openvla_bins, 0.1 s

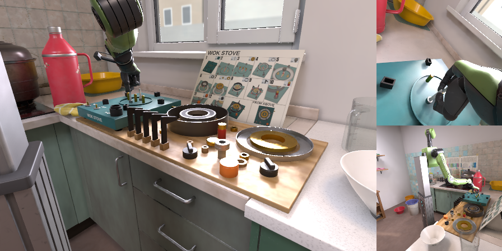R -241 -138 927, 3 92 40, 8 -40 91, 0, tips 17 36 106, 19 54 108, 7 44 63, -10 42 56. Base. Camera 1097, -2 -94 -35

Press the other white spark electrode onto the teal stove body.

128 129 129 128 128 128 0 128 128 128 128 128 128 128 128 128 128 128 128 128 128 128
